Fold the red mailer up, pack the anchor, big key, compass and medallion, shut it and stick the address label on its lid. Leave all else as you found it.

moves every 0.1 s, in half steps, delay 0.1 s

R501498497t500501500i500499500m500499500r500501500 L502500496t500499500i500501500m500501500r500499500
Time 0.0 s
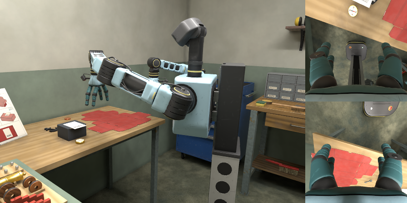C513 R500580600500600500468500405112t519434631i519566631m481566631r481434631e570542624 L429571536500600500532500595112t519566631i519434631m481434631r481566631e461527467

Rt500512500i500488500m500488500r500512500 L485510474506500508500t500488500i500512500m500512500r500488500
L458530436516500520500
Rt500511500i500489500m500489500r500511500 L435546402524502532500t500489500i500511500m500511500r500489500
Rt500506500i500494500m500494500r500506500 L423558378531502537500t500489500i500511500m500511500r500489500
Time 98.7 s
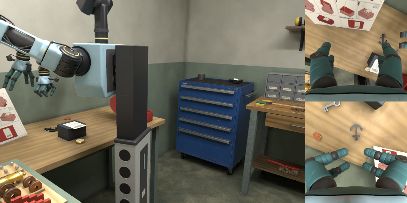C513 R340585586501600500485500401028t518478609i519522609m481522609r481477609e402512627 L333552531473596507527500596112t519566631i519434631m481434631r481566631e359487452

R502644499
R502644499e480568475
R502644499e481568469
R501636497
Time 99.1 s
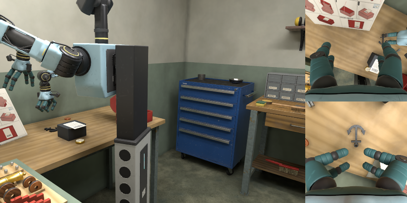C513 R339606586501600500484500401028t518478609i519522609m481522609r481477609e399521625 L333552531473596507527500596112t519566631i519434631m481434631r481566631e359487452

R502598499
R502556499
hold
hold
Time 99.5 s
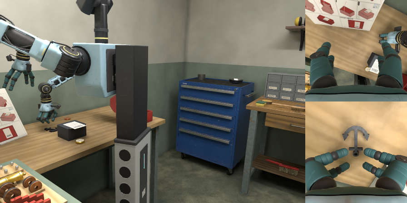C513 R339621586501600500485500401028t518478609i519522609m481522609r481477609e397530620 L333552531473596507527500596112t519566631i519434631m481434631r481566631e359487452

hold
hold
R503522501
R504544502501502502500
R506558501
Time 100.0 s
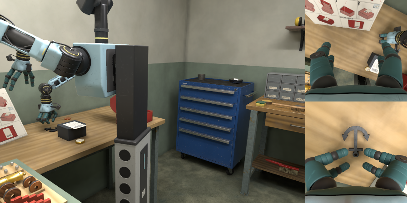C513 R339622586500600500484500401028t518478609i519522609m481522609r481477609e397530620 L333552531473596507527500596112t519566631i519434631m481434631r481566631e359487452

R506558501
R504550499
R504544499
R503528501
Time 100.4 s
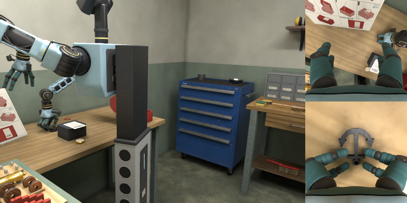C513 R340631586500600500484500401028t518478609i519522609m481522609r481477609e397535618 L333552531473596507527500596112t519566631i519434631m481434631r481566631e359487452

R503516501
hold
hold
Rt500498501i500502502
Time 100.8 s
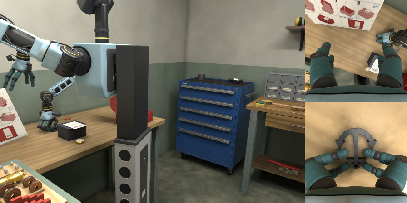C513 R340633586500600500484500401026t518478608i519521608m481522608r481478608e397537616 L334552531473596508527500596112t519566631i519434631m481434631r481566631e359487452

hold
Rt500504501i500496501m500496501r500504501 Lt500488500i500512500m500512500r500488500
hold
Rm500496501r500504501 Lt500489500i500511500m500511500r500489500
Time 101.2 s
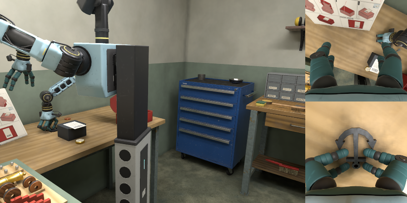C513 R340633586500600500484500401026t518479608i519521608m481522608r481478608e397537616 L334552531473596507527500596111t519564631i519436632m481436631r481564631e359487452

Rt500504501i500496501m500496501r500504501 Lt500489499i500510499m500510499r500490499
Rt500504501i500496501m500496501r500504501 Lt500488498i500510499m500511499r500489499
Rm500496501r500504501 Lt500488492i500511495m500511495r500489494
Rt500504501i500496501m500502501r500499501 Lt500484485i500512488m500513488r500487488
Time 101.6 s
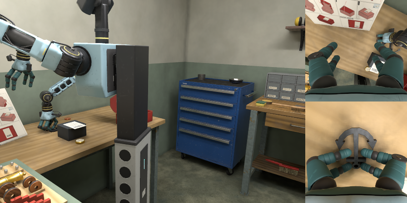C513 R339633586500600500484500401014t518485608i519515608m481517608r481483608e397537616 L334552531473596507527500596080t519547631i519451631m481451631r481549631e359487452

Rt500504501m500502501 Lt500485484i500517483m500517483r500483483
Rt500504501i500496501 Lt499488487i500514485m500514485r500486485
Rt500503502i500497502 Lt500492492i500511489m500510489r500490489
Rt500500501i500499500m500498500r500502500 Lt500494496i500508493m500508493r500492493
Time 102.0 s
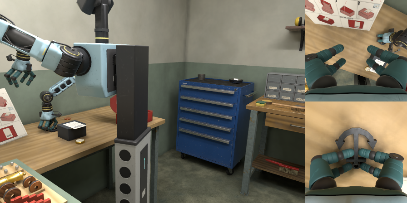C513 R340633586500600500484500401005t518490607i519511607m481517607r481484608e397537616 L334552531473596507527500596041t519527612i519470615m481471615r481529614e359487452

Rt501504497i500492494m500490494r500510494 Lt500498498i500506496m500506496r500494496
Rt501508493i500486488m500483488r500517488 Lt500498499i500502498m500502498r500498498
Rt500510492i500484487m500483487r500517487 Li500502499m500502499r500498499
Ri500486489m500484489r500516489
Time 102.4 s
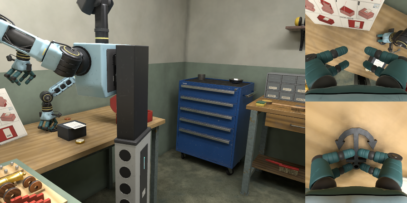C513 R340634586500600500484500401002t519491606i519509606m481515606r481485606e397537616 L334552531473596507527500596031t519523609i519476610m481477610r481523610e359487452

Rt500509494 Lt500499500
R504498502 L496510491499504498500
R504482502 L483528475497508495500
R504452502 L473548458495514493500
R503414501 L467558445496516491500
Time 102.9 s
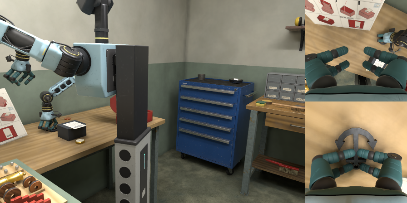C513 R340633586500600500484500401002t519491606i519509606m481514607r481486607e397536618 L332554529475597507529500596029t519522609i519477610m481477609r481522609e358489450

R502382499 L466560441496518491500
R503358498 L465562439496518491500
R503344498 L465562442494518492500
R503336498499500498500e515416529 L462564441494518492500e498530482
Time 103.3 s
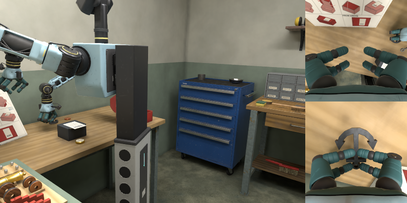C513 R340618586499600501484500401002t519491606i519509606m481514607r481486607e398528622 L327563522480598507537501593029t519522609i519477610m481477609r481522609e358494445

R502332499 L465564442493518490500e498534480
R503332501 L465564442493518490500
R503330501 L465562442494518492500
R504330499 L465562442494518492500
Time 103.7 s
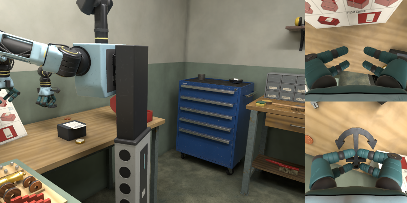C513 R340593586499600500484500401001t519491606i519509606m481514607r481486607e401515627 L321573512486599506546501589028t519522609i519477610m481478609r481522609e358500441

R503330498 L463562443494518492500
R503330498 L465564442494518492500
R502330499 L465564442494518492500
R503330501 L465564442494518492500
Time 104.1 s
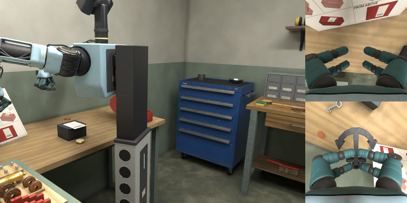C513 R340567586499600500484500401001t519491606i519509606m481514607r481486607e404504628 L315583503492600504555501583028t519522609i519477610m481478609r481522609e357505439

R504378499 L463562443496518491500
R504462499 L463562443496518491500
R504524499 L470552453494516492500
R503538501 L481534469
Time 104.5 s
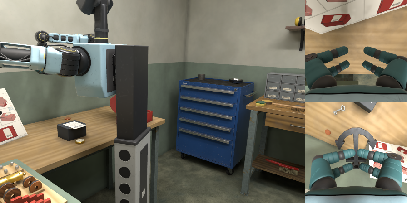C513 R340546586500600500484500401001t519491606i519509606m481514607r481486607e405497627 L309593494498600502563500577028t519522609i519477610m481478609r481522609e356511439

hold
R504506502
R504500499
Rm500484487r500516487
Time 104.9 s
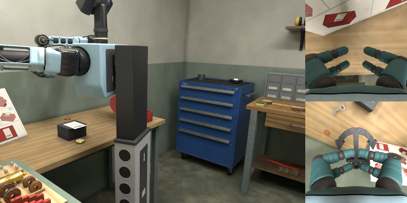C513 R340551586500600500484500401002t519491606i519509606m481514607r481486607e405499627 L306598490500600500567500574028t519522609i519477610m481478609r481522609e356513440

hold
B497497494
B493492482
B487487468
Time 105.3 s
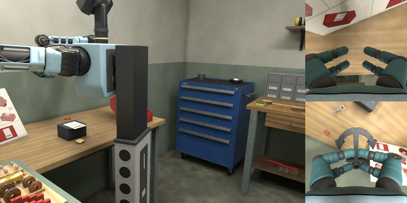C513 R340552586500600500483500401001t519491606i519509606m481514607r481486607e406499627 L306598491500600500567500574028t519522609i519477610m481478609r481522609e356513440

B482482456
B476477445
B472473436
B469470428
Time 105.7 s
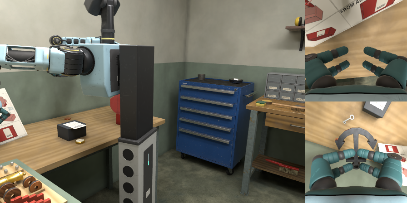C513 R357551604500600500472500404001t519491606i519509606m481514607r481486607e428499637 L312598513500600500575500566028t519522609i519477610m481478609r481522609e356513456

B467468423
B466467419
B465467419
B465468420
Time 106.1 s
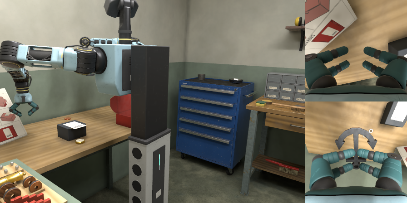C513 R394552630500600500452500412001t519491606i519509606m481514607r481486607e470499647 L331598550500600500588500548028t519522609i519477610m481478609r481522609e361513486

B467469424
B470472430
B474475439
L498502497502500499500 B479479449
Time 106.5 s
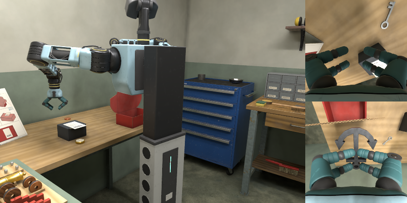C513 R442551649500600500432500426001t519491606i519509606m481514607r481486607e522499646 L361597587499600499597501526028t519522609i519477610m481478609r481522609e376513519

B484483461
B489489473
B494494486
hold
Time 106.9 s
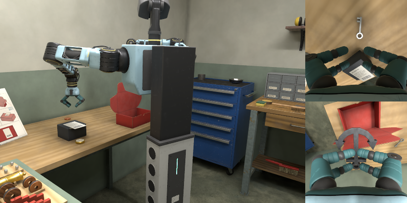C513 R462552653500600500426500433001t519491606i519509606m481514607r481486607e538499644 L376598599500600500599500516028t519522609i519477610m481478609r481522609e382513528

hold
hold
R503498498
hold
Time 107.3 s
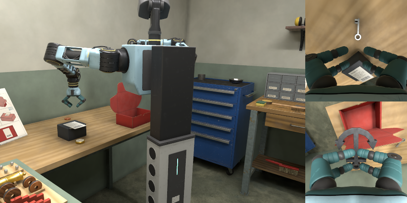C513 R462552653500600500425500434001t519491606i519509606m481514607r481486607e539499643 L376598600500600500599500516028t519522609i519477610m481478609r481522609e383513529

hold
hold
hold
L504544502500502500500
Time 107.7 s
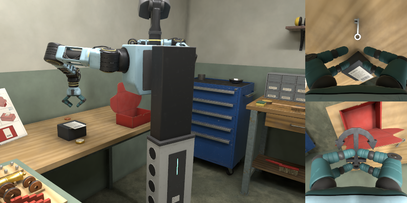C513 R463551653500600500425500434001t519491606i519509606m481514607r481486607e539499643 L376598600500600500599500516028t519522609i519477610m481478609r481522609e383513529

L508588504
L511626505500504500500
L511632505
L509598503
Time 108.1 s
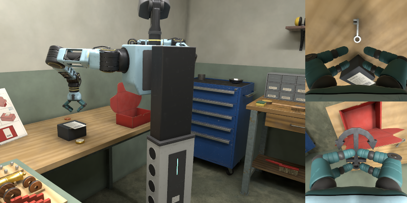C513 R463551653500600500425500434001t519491606i519509606m481514607r481486607e539499643 L377608601500600500599500515028t519522609i519477610m481478609r481522609e384518533

L507556500
hold
hold
hold
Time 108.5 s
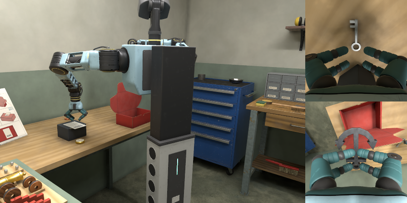C513 R463552653500600500425500434001t519491606i519509606m481514607r481486607e539499643 L378621601500600500599500514028t519522609i519477610m481478609r481522609e385525536

hold
L500522500
L501544502
L501556502
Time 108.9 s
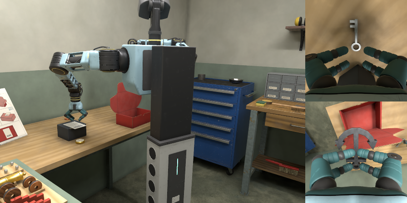C513 R463551653500600500425500434001t519491606i519509606m481514607r481486607e539499643 L378621601500600500599500514028t519522609i519477610m481478609r481522609e385525536

L503554501
L502548499
L503542498
L501528497
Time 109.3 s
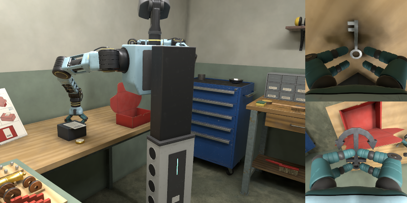C513 R463552653500600500425500434001t519491606i519509606m481514607r481486607e539499643 L378631601500600500599500514028t519522609i519477610m481478609r481522609e388532540

L502514499
Rt500508494i501486489
hold
Li500501500
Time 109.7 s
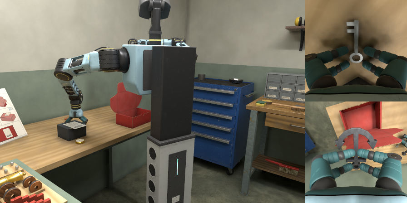C513 R463551653500600500425500434001t519491606i519509606m481514607r481486607e539499643 L378633601500600500599500514028t519522609i519478609m481478609r481522609e388533540

hold
Lt500496501i500505501m500505501r500496501
hold
Lt500495501i500505501r500496501
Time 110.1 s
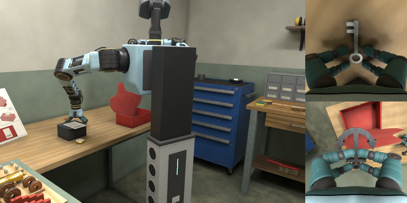C513 R463551653500600500425500434001t519491607i519509607m481514607r481486607e539499643 L378633602500600500599500514023t519520609i519480609m481480609r481520609e388533541

Lt500495500i500505500m500505500r500496500
Lt500495500i500505500m500505500r500495500
Lt500495500i500505500
Lt500496501i500504501m500504501r500496501
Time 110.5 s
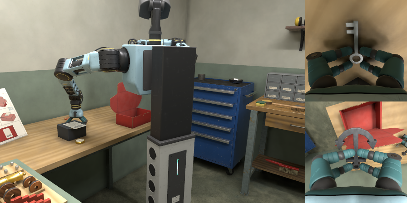C513 R463551653500600500425500434001t519491607i519509607m481514607r481486607e539499643 L378633602500600500599500514011t519513608i519486608m481486608r481515608e388533541

Lt500496501i500504501m500504501r500496501
Lt500496501i500504501m500502501r500496501
Lt500499499i500503499m500502499r500498499
Lt500495495i500509493m500509493r500491493
Lt500491491i500515486m500516486r500485487
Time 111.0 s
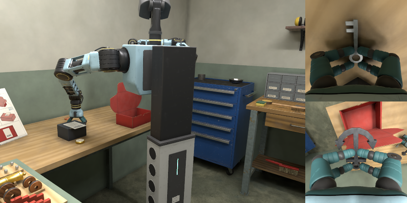C513 R463551653500600500425500434001t519491607i519509607m481514607r481486607e539499643 L378633602500600500599500514004t519510608i519490609m481489608r481511608e388533541

R501498497500480500500 L502502496t500490491i500516485m500516486r500485486
R503496498500444500500 L502496496t500489492i500516487m500513490r500488491
R504498495500410500500 L502492496m500512491
R504498492500390500500 L502488496r500489492
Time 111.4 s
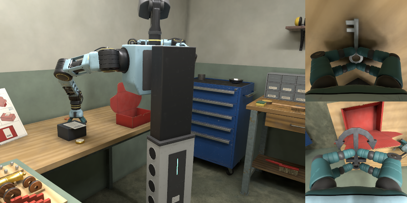C513 R463551653500600500436500423001t519491607i519509607m481514607r481486607e539499643 L378634602500600500599500514001t519509607i519491607m481493605r481507605e388533540

R505498482500382500500 L501484497
R507498471500378500500 L501480497
R510498462500378500500 L502474499i500517485m500513490r500488491
R511498453500378500500 L502470499
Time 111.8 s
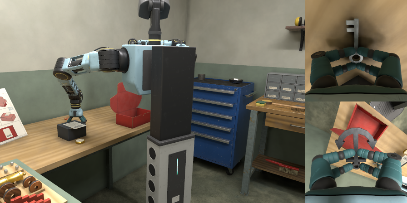C513 R464551649500600500503500400001t519491607i519509607m481514607r481486607e540501644 L378631601500600500599500514001t519509607i519491607m481493606r481507606e387531539

R512498450502378499500 L503466498e496474501
R512498448503378498500 L501462497500498500500e494476499
R512498450506378498500 L502458499
R513498452511378498500e507498500 L502456499t500488490
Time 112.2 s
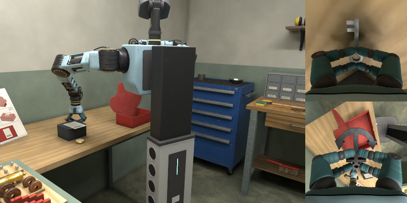C513 R465551643500600501558501418001t519491607i519509607m481514607r481486607e541502644 L378626601500600500599500514001t519509608i519492608m481493606r481507606e387528539

R511498456514380500500e510496500 L503454498
R510498459517380500500e510498500 L502452499
R510498462520380501500e516500501 L502450496
R511500463521380502500e520500501 L502450499
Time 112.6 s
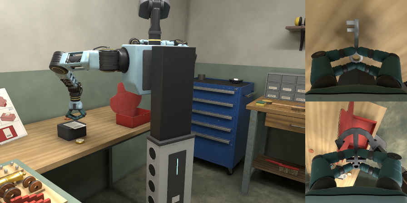C513 R466551636497600508596505472001t519491607i519509607m481514607r481486607e543502644 L378619601500600500599500515001t519509608i519492608m481493606r481507606e385524537

R511500463521380502500 L502448499
R511502463521380502500 L502448499
R511516466521382502500 L502446499
R512544468521384502500i501486488m501484486r501516486 L503448498
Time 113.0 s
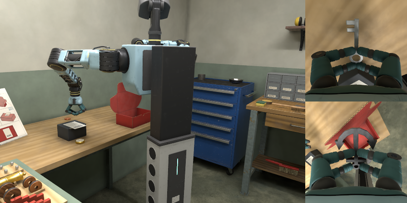C513 R467551631488598516593505537001t519491607i519509607m481514607r481486607e546502645 L378611601500600500599500515001t519509608i519492608m481493606r481507606e384520534

R511580473518402502500 L502446499
R508616480513430501500 L503448498
R504640488506460501500e506560508 L502450499i500517483m500513490r500488491
R503654493e497564507 L502458499
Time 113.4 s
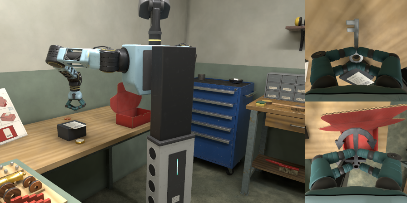C513 R468564627479596517563500578001t519491607i519509607m481514607r481486607e551508646 L378603601500600500599500515001t519509608i519492608m481493606r481507606e383516532

R504658495501494502500e489564505 L502478499
R505660497 L502506499
R505634497 L502520499
R506588498 L502520499
